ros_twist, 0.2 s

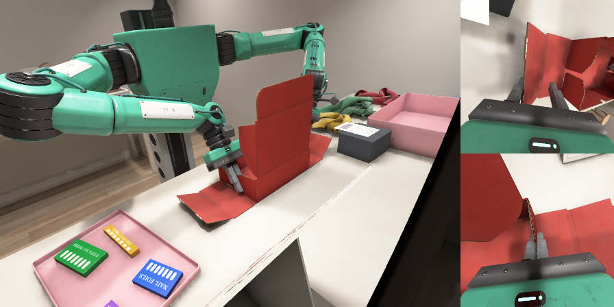R 540 -121 803, 56 -2 -83, -4 -100 0, 2. L 505 211 815, 11 -42 -90, -9 -91 41, 51. Base. Camera 940 -462 1184, -69 55 -46, 66 75 -9

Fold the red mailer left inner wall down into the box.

right_twist: {linear: {x: 0.000, y: 0.000, z: 0.000}, angular: {x: 0.00, y: 0.00, z: 0.00}}
right_gripper: {position: 0.000}
left_twist: {linear: {x: 0.000, y: 0.000, z: 0.000}, angular: {x: 0.00, y: 0.00, z: 0.00}}
left_gripper: {position: 0.051}
cmd_vel: {linear: {x: 0.000, y: 0.000}, angular: {z: 0.00}}
